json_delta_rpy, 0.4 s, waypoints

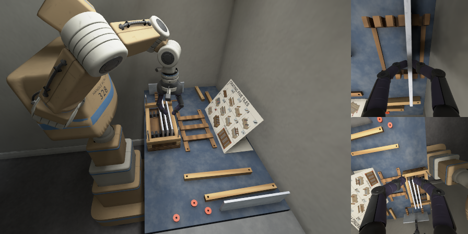R 382 -203 393, 0 0 -100, -97 22 0, 15, tips 0 -16 146, 0 16 147. L 433 499 105, 0 0 -100, -1 100 0, 3, tips 0 11 145, 0 -9 146. Base. Camera 327 -699 821, 12 73 -68, 99 -14 2

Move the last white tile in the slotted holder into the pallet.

{"right": {"position": {"x": -0.2, "y": -0.1, "z": 0.0}, "index": {"index_x": 0.0, "index_y": -0.1, "index_z": 0.1}}, "left": {"position": {"x": -0.4, "y": 0.0, "z": 151.9}, "grip": 0.00, "thumb": {"thumb_x": 0.0, "thumb_y": -25.3, "thumb_z": -14.6}, "index": {"index_x": 0.0, "index_y": 35.1, "index_z": -23.9}}, "base": {"forward": -0.1, "left": 0.0, "turn_left": 0.0}}
